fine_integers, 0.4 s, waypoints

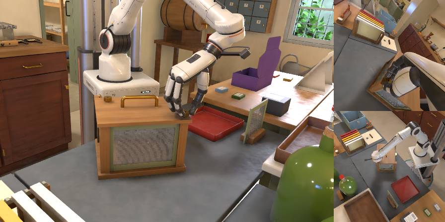R 619 42 949, -2 2 -100, -13 -99 -1, 17, tips 24 48 176, 30 86 177, 5 87 177, -18 85 173, -39 87 155. Base. Camera 1295 -445 1282, -79 48 -38, 49 87 8
61905,4238,94941,-31209,1958,263,1729,2427,4786,17558,3022,8564,17691,521,8726,17703,-1782,8485,17292,-3891,8728,15501,0,0,0

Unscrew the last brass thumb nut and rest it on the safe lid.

61524,4203,94942,-29508,-10698,205,280,2083,6181,17151,2976,8083,17555,576,8488,17613,-1783,8522,17295,-3888,8721,15503,-15,5,0
